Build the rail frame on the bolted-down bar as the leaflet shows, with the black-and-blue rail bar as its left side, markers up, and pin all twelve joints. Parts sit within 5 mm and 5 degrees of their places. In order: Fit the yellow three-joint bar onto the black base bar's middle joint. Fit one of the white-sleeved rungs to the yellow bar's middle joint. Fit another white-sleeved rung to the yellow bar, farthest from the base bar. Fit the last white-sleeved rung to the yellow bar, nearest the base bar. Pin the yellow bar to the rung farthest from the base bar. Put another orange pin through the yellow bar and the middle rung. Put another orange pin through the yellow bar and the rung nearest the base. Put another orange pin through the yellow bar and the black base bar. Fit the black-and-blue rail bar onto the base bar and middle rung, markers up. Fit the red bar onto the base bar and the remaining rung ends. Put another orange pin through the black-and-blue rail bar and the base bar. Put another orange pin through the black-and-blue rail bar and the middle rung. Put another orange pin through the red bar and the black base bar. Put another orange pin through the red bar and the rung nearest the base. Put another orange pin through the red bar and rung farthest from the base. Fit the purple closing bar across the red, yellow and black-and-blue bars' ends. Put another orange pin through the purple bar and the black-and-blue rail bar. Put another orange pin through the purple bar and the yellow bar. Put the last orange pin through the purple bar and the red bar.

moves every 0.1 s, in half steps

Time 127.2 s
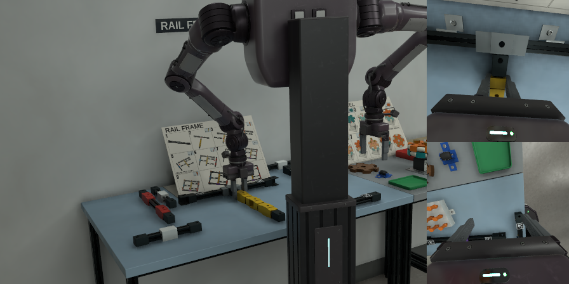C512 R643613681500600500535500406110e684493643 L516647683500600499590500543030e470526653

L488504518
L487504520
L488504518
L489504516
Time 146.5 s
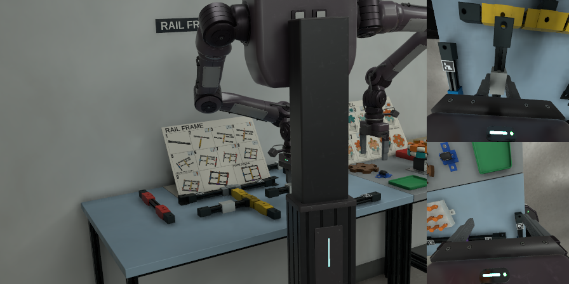C512 R643613682500600500534500406110e684494643 L565636658500600499457500590030e493544646

L509552500
L499552497
L497536498
L497516496
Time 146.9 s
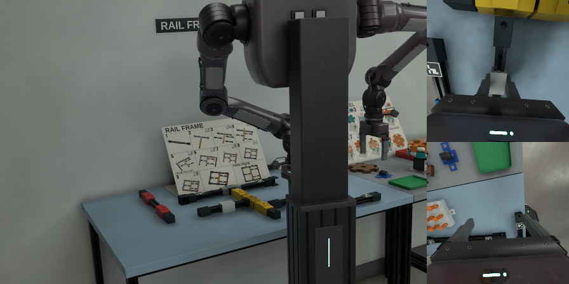C512 R643613682500600500535500406110e684494643 L566646658500600500458500591030e497546645

hold
hold
L495502497500500500509
L493504496
L490504494
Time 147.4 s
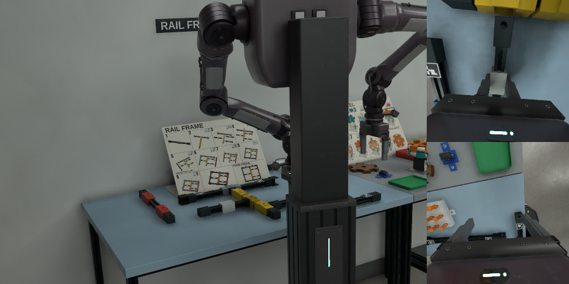C512 R643613682500600500535500406110e684494643 L566647658500600500458500591030e497546644

L488504493
L490504494
L493504496500500500509
hold
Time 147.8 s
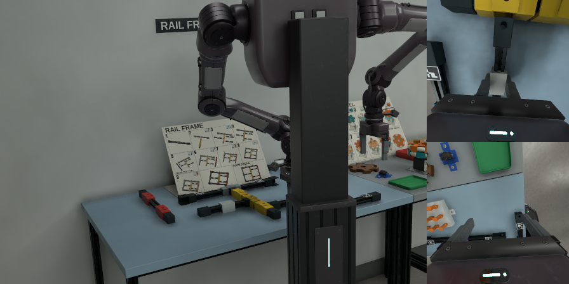C512 R643613682500600500535500406110e684494643 L565647657501600500458500591030e495546644

hold
hold
L490500494
L483500490
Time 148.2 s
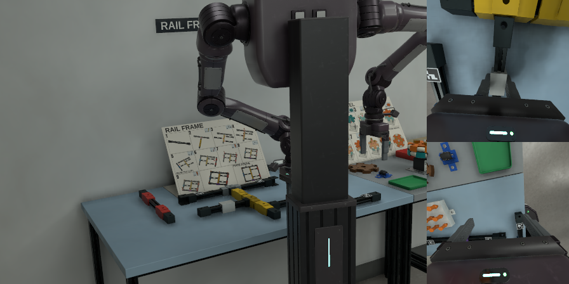C512 R643613682500600500535500406110e684494643 L563647657500600500458500591030e495546644

L477500487
L477500487
L477500487
L481500489
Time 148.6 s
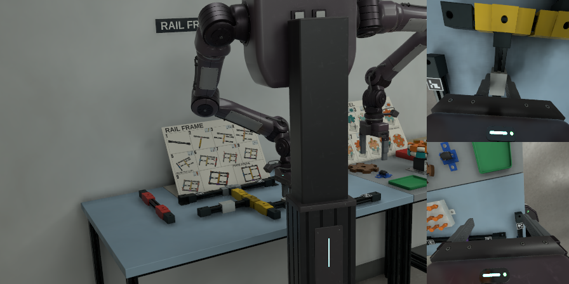C512 R643613682500600500535500406110e684494643 L559647654500600500458500591030e490546643

L486500492
hold
L497500498
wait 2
L498502499500500500514
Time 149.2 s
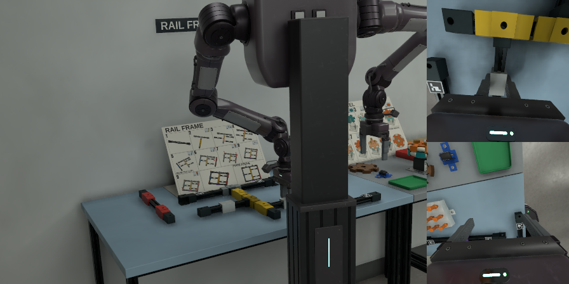C512 R643613682500600500534500406110e684494643 L558647654500600500458500591030e488546643

Le508496507
hold
hold
L499498497
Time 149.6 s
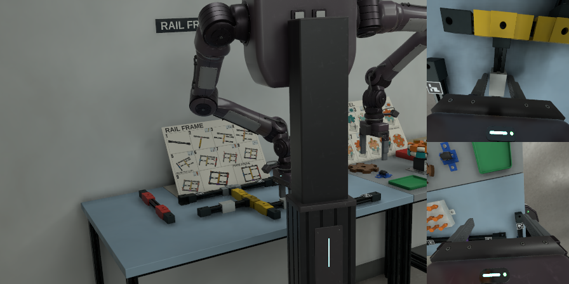C512 R643613682500600500535500406110e684494643 L558648654500600500458500591044e489546643

hold
L499486497
L499466497
L494450499
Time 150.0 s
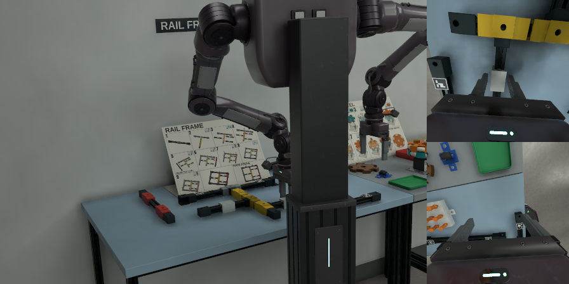C512 R643613682500600500535500406110e684494643 L558642654500600500458500591044e487545643

L489444499
L470448497500504500500
L439456494499508502500
L415464492500508500500
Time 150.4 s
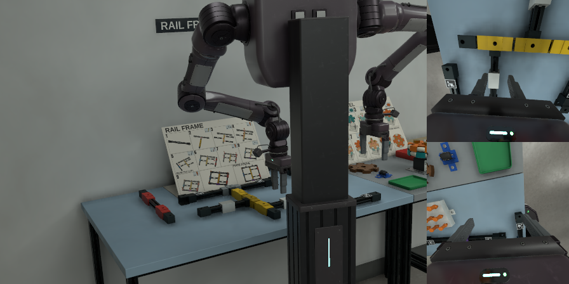C512 R643613682500600500535500406110e684494643 L548632653500600500461500592044e479542644

L402474491500510500500e414462486
L396480490500512500500e412456481
L396482490500512500500
L397482491500512500500
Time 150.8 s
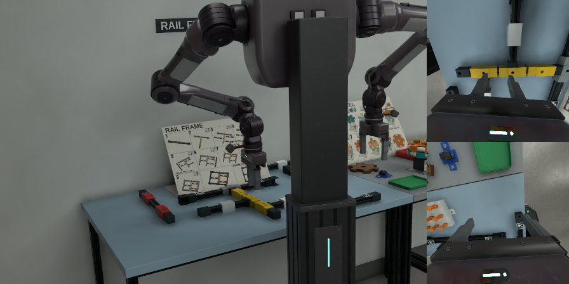C512 R643613682500600500535500406110e684494643 L526627652500600500469500595044e458533638

L397480491500512500500
L396480490500512500500
L396482490499512502500
L396482490500512500500
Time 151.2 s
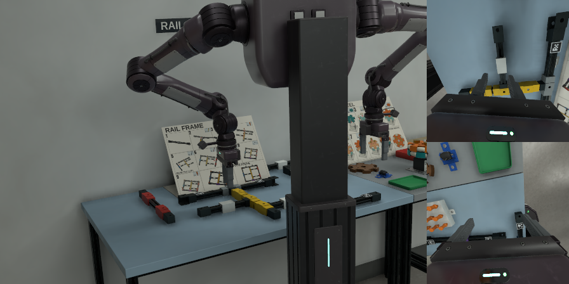C512 R643613682500600500535500406110e684494643 L503623650500600500478500598044e442521626

L397480491500512500500e447438438
L396480490500512500500e456438439
L396482493500512500500
L397482491500512500500
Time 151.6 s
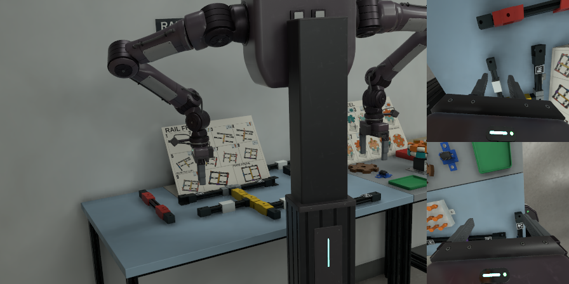C512 R643613681500600500535500406110e684494643 L480619648500600500487500599044e432508612

L397480491500512500500
L397480491500512500500
L397480491500512500500
L411484491500510500500
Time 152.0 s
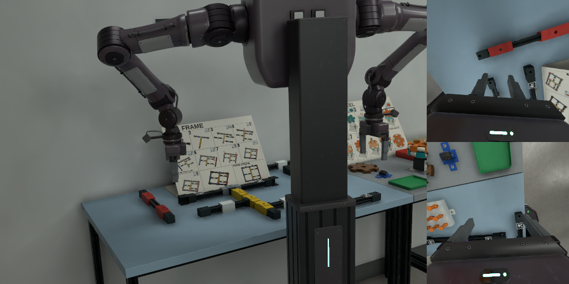C512 R643613681500600500535500406110e684494643 L458614647500600500497500600044e428498598

L433488492502506501500
L459492495502504501500
L483496497
hold
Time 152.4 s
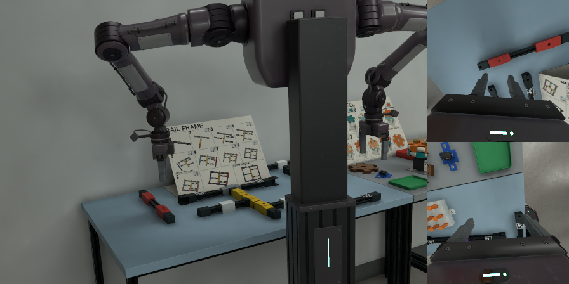C512 R643613681500600500535500406110e684494643 L450613646500600500499500600044e428495593

hold
hold
hold
L504500497
hold
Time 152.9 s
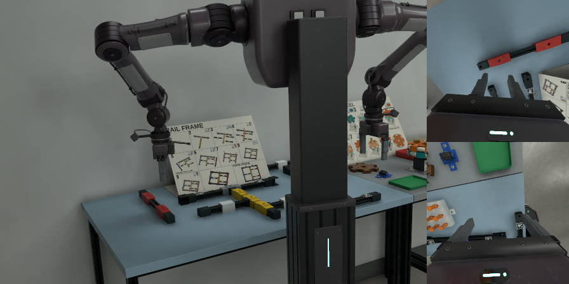C512 R643613682500600500535500406110e684494643 L450613646500600500499500600044e428495593

hold
hold
B500499503
B500496511
B501491522
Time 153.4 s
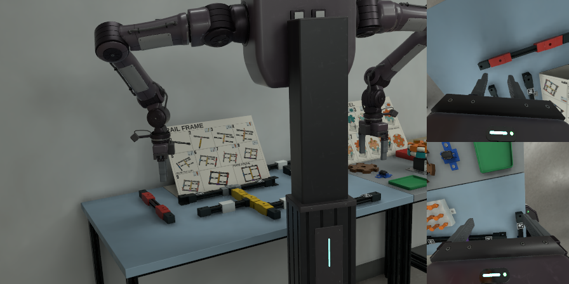C512 R642613683500600500536500407110e684494645 L450613645500600500498500600044e429495592

B502486533
B503482544
B504479554
B505476561
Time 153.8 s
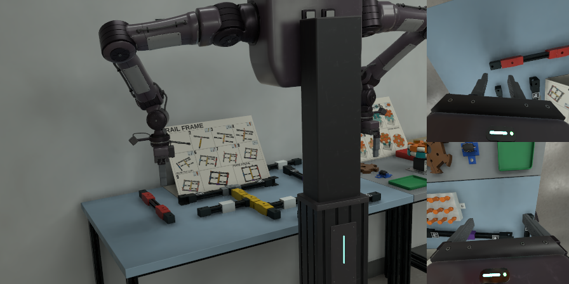C512 R636613695500600500548500412110e682494663 L451613633500600500485500599044e437495577

B505474567
B506472573
B506471576
L501498499 B506470576
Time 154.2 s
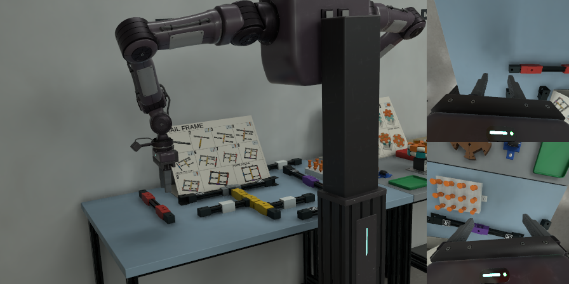C512 R623613714500600500566500425110e675494693 L456613613500600500463500593044e454495555

B506471576
B506472574
B506473568
B505475562
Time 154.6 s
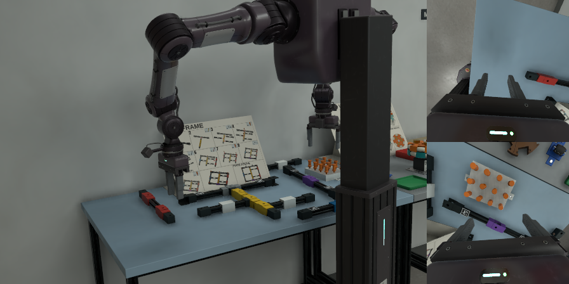C512 R605613731500600500581500441110e660494722 L466613594500600500443500582044e476495538

B504479555
B503483546
B502486535
B501490524
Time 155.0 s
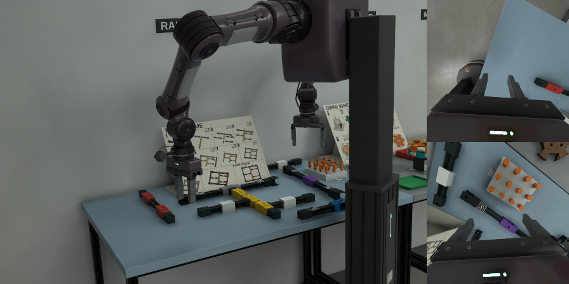C512 R592613739500600500589500454110e648494738 L474613584500600500432500573044e492495529

B501495513
hold
hold
hold
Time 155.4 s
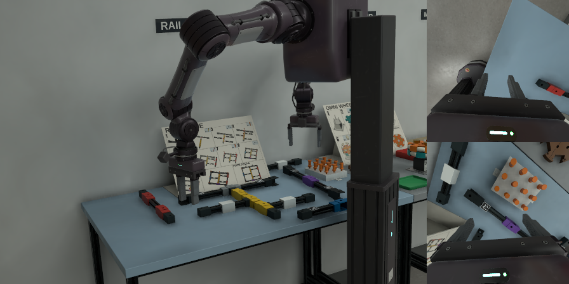C512 R590613740500600500590500456110e646494740 L475613582500600500430500572044e495495528

hold
hold
hold
R492506515500506500460
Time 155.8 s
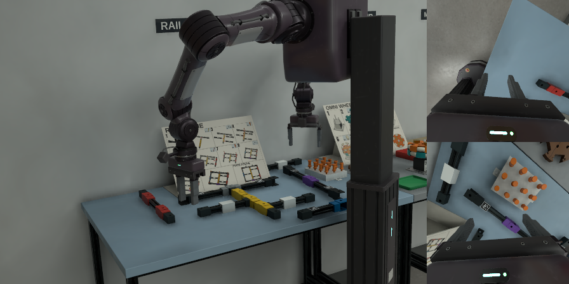C512 R590613740500600500590500456110e646494740 L475613582500600500430500572044e495495528

R482516531500514500460
R474526550500522500460
R468536566500530500500
R467540575500534500500
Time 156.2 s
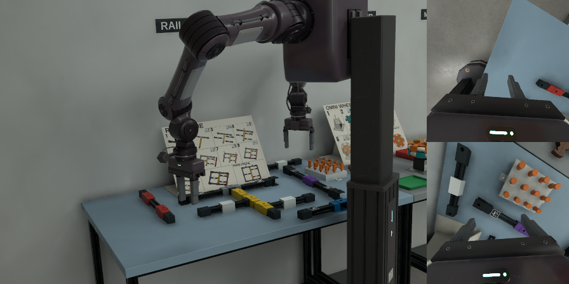C512 R584619750500600499581499442096e637497744 L475613582500600500430500572044e495495528

R467540577502534499468
R467538575502534499500
R467538575501534502500
R467538575501534502500
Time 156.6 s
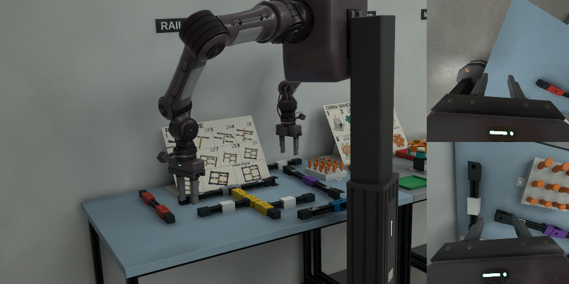C512 R577628768500600499563499422064e623504746 L475613582500600500431500572044e495495528

R468538571502532499500
R474528556502524499500
R485518538502516499500
R495506518503508501500
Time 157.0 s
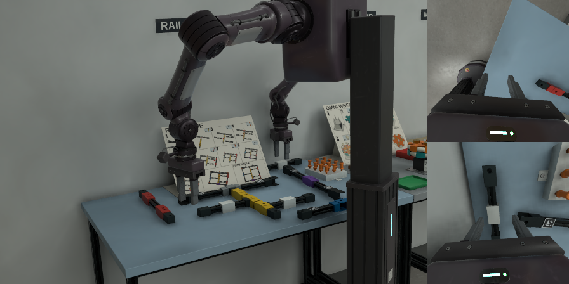C512 R571635781501600499547499412064e610512744 L475613582500600500431500572044e495495528

hold
hold
R500498500500500500500
R500502500
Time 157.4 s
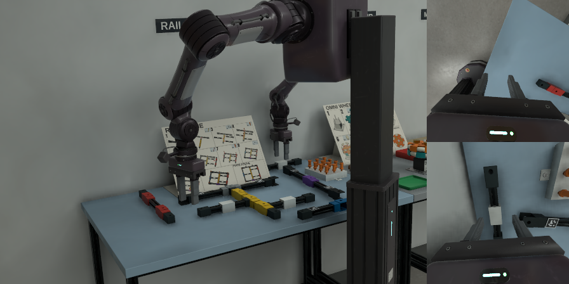C512 R571635781500600500546500411064e609513744 L475613582500600500430500572044e495495528

R501518497
R506532498
R503538497
R503534497
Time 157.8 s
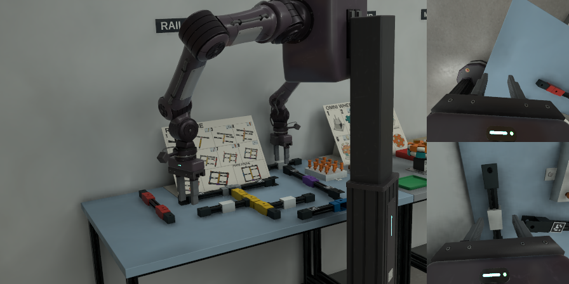C512 R571642781500600500546500411064e606517742 L475613582500600500430500572044e495495528

R501528497
R502522499
R501512497
hold
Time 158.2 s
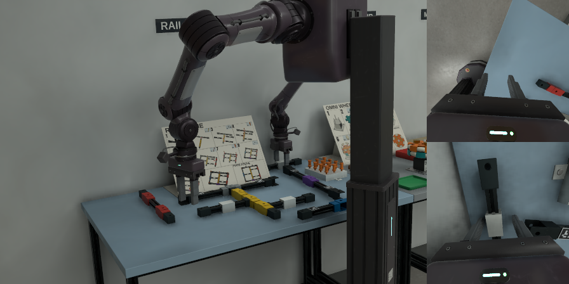C512 R571647781500600500546500411064e602522740 L475613582500600500430500572044e495495528

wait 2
R502498499
hold
R501500497500500500460
R501498497500500500460
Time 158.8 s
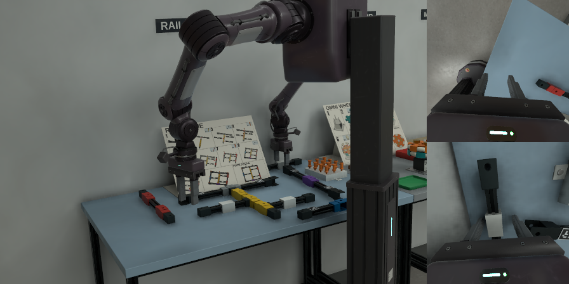C512 R571647781500600500546500411064e602522740 L475613582500600500430500572044e495495528

R502498499500500500460
R502498499500500500460
R503498497500500500460
R501498497500500500468
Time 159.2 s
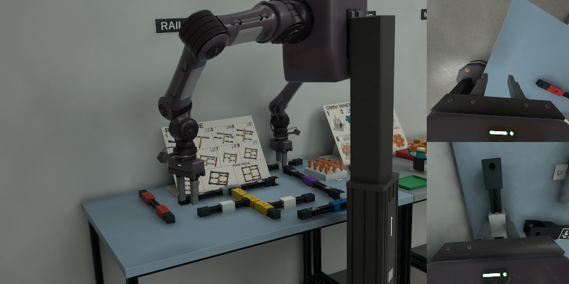C512 R571647781500600500546500411030e602522740 L475613582500600500430500572044e495495528

hold
hold
R501488497e500486506
R501468497
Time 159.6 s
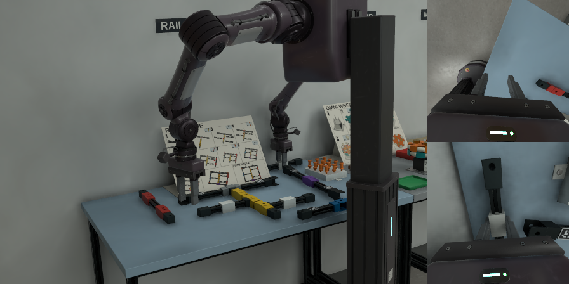C512 R571646781500600500546500411030e603521740 L475613582500600500431500572044e495495528

R504448499
R506438494
R515440474
R526446450
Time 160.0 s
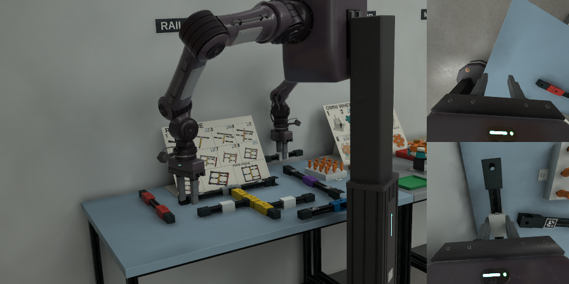C512 R572634779500600500546500411030e613510745 L475613582500600500430500572044e495495528

R536456428500502500500
R538466413
R534474401
R527480397
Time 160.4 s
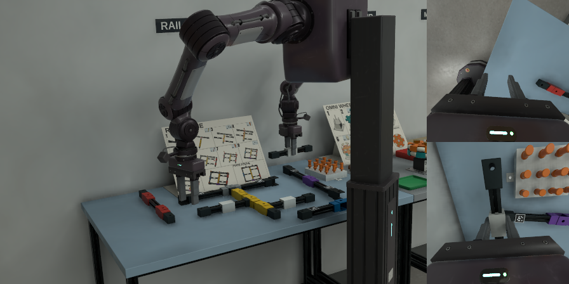C512 R580626761500600501545500411030e629503745 L475613582500600500430500572044e495495528

R516486397e528486495
R505492394498502501500
R493496395
R482500397
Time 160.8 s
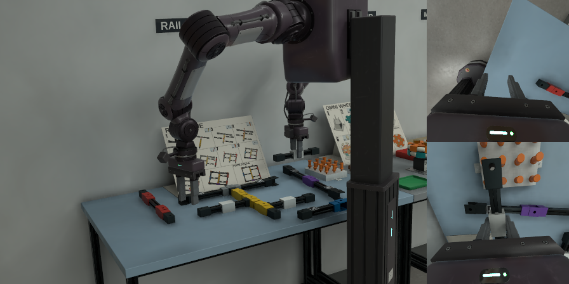C512 R581624738500600500544500410030e634502744 L475613582500600500430500572044e495495528

R468504399
R456508405
R445510412500502500500e424534505
R435514420
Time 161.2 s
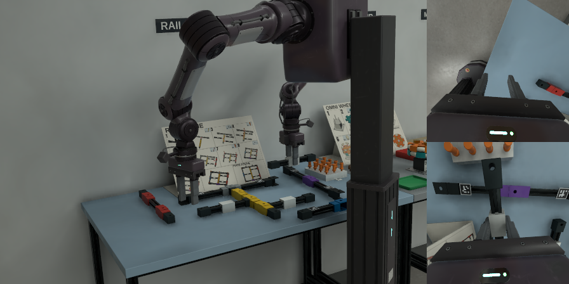C512 R571626717500600500544500410030e622508745 L475613582500600500430500572044e495495528

R427516428
R424518431
R425522442
R429528453
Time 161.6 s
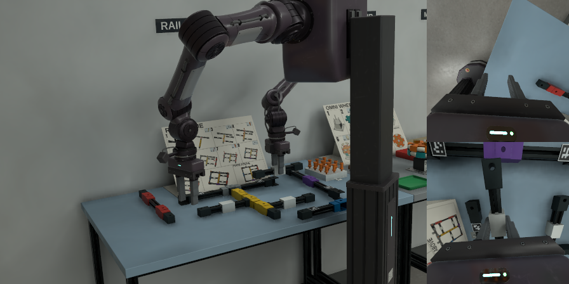C512 R554631702500600500543500410030e602519741 L475613582500600500431500572044e495495528

R448540466e434534468
R474552483e458530473
R492556494501502502500e478528477
R500550500
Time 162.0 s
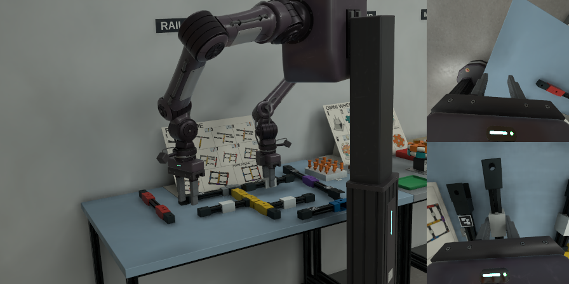C512 R546642697500600500543500410030e592526735 L475613582500600500431500572044e495495528

R504536501
hold
R503502501
hold
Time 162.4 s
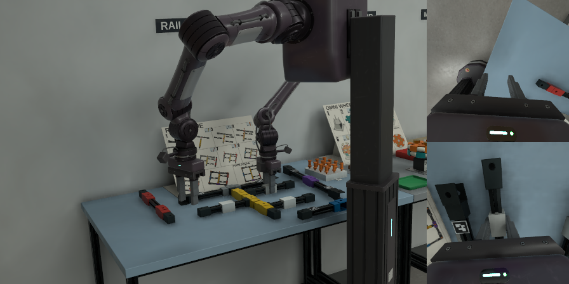C512 R546647697500600500543500410030e592528733 L475613582500600500430500572044e495495528

R503500501
R502502499500500500509
R500504500
R497506499
R494506495
hold
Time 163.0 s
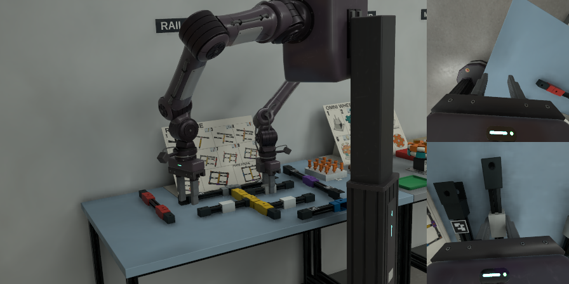C512 R546647697500600500543500410030e591529733 L475613582500600500430500572044e495495528

hold
hold
hold
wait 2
R496500499
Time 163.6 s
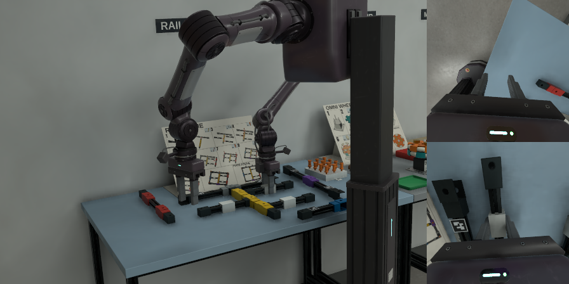C512 R545647696500600500543500410030e591529732 L475613582500600500431500572044e495495528

R490500495
R485500492500500500509
R482500491
R482500491
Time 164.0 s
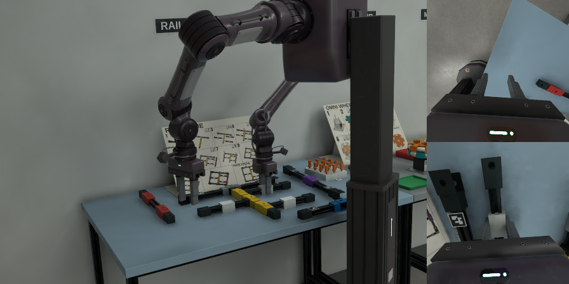C512 R542647695500600500543500410030e588530731 L475613582500600500431500572044e495495528

R485500492
R492500494
R497500499
hold
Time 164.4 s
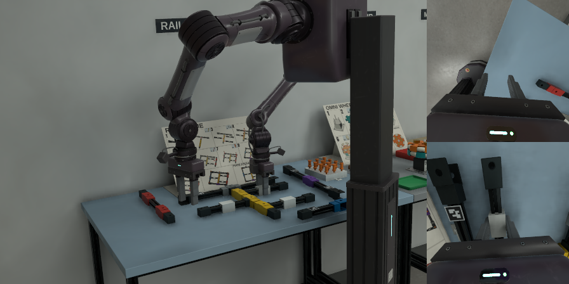C512 R539647694500600500543500410030e586530729 L475613582500600500431500572044e495495528

hold
hold
R500502500500500500514
hold
hold
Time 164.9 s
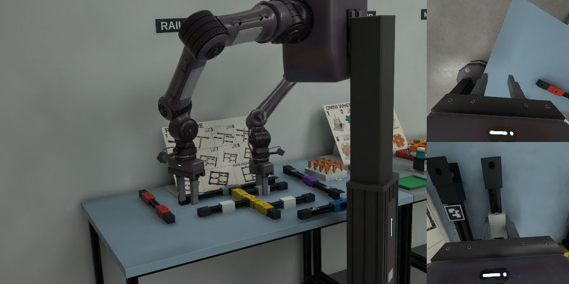C512 R539648694501600500543500410036e586531729 L475613582500600500430500572044e495495528

hold
hold
R504498501
R504486501
R503464501
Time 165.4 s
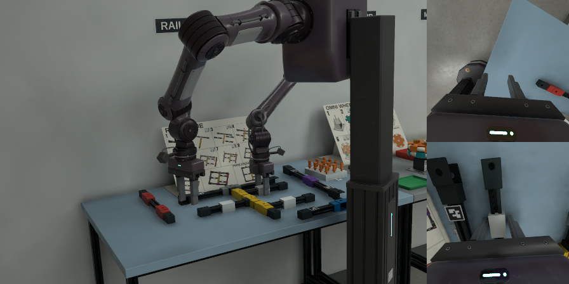C512 R539647694501600500543500410044e586530730 L475613582500600500430500572044e495495528

R503450503
R511446507500498500500e510470524
R528450523500492500500e525464532
R552464545500486500500e547462538
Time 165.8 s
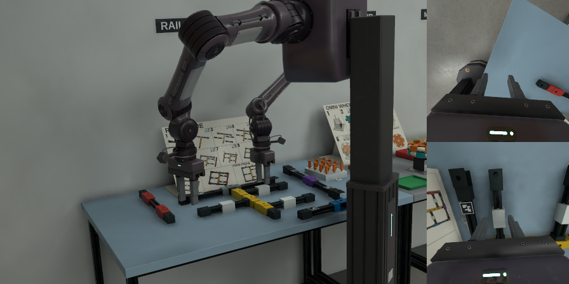C512 R542635696500600500545500411044e590524736 L475613582500600500430500572044e495495528

R569478560500480500500e564460539
R580486569498478501500e574458536
R583492572498476501500
R583494572500476500500
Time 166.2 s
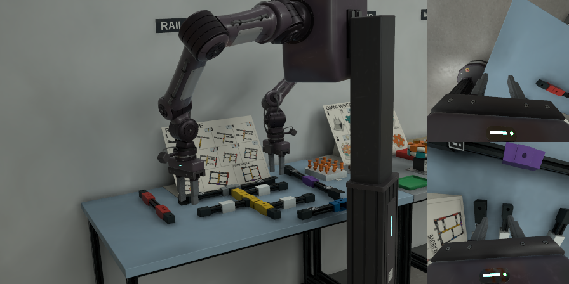C512 R558632711500600500559500419044e607515743 L475613582500600500431500572044e495495528

R583494571500476500500
R583494572500476500500
R583494572500476500500
R583494572500476500500e566462498
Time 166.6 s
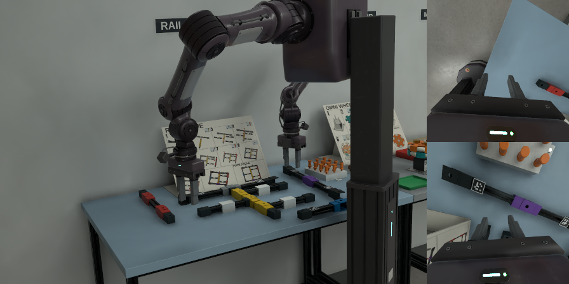C512 R576631727500600500573500432044e625506745 L475613582500600500430500572044e495495528

R583494572500476500500e561464494
R581494573500476500500e562468489
R583496572500476500500e555472487
R583496572500476500500
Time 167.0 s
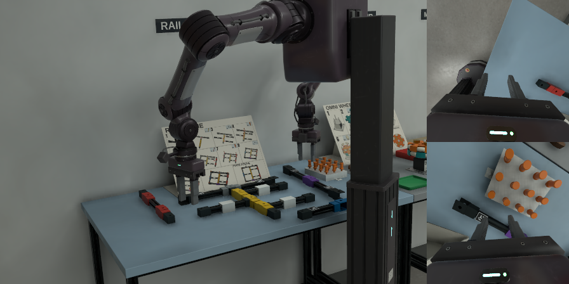C512 R594630743500600500584500446044e638499743 L475613582500600500430500572044e495495528

R583496572500476500500
R581498571500476500500
R572498563502478499500
R555498548503484501500
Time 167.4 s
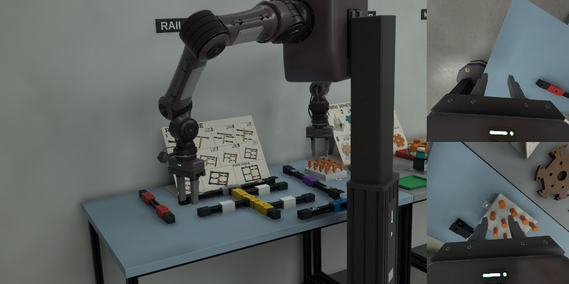C512 R611629759500600500593500462044e646496740 L475613582500600500430500572044e495495528

R534498527500490500500
R516498510
hold
hold
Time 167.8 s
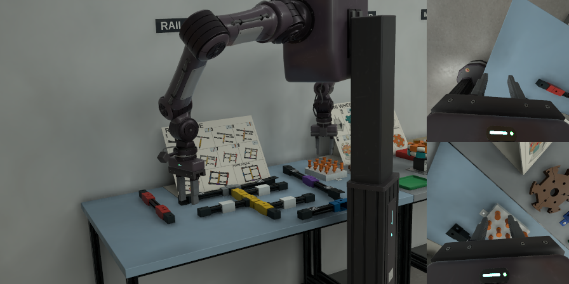C512 R616629762500600500594500467044e648495739 L475613582500600500430500572044e495495528

hold
hold
R501498496
hold
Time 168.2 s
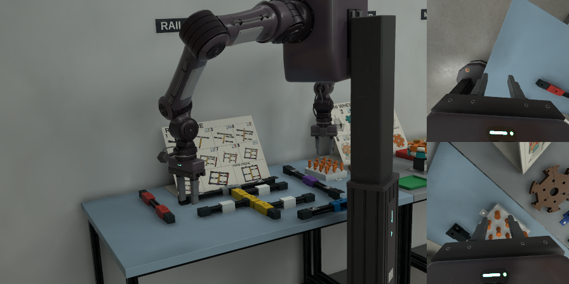C512 R616629762500600500594500466044e648495739 L475613582500600500431500572044e495495528

R501498497
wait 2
R502512499501500502497
R500524500501500502496
R499530498
